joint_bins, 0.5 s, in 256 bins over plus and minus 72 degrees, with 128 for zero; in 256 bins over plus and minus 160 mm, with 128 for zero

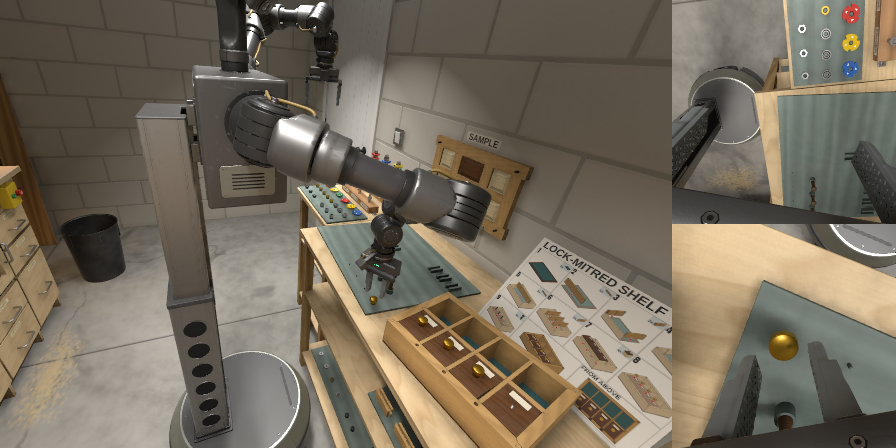R joints 74 34 -110 114 -68 -24 135, 393 -229 919, 0 0 -100, -54 84 0, 37. L joints 156 46 -137 111 -84 41 -151, 423 402 1372, 0 0 -100, 94 -33 0, 110. Torso joints 905. Base. Camera -40 -836 1519, 37 80 -47, 92 -38 8

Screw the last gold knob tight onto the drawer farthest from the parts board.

123 127 125 120 135 125 120 85 128 128 128 128 128 128 128 255 129 128 128 128
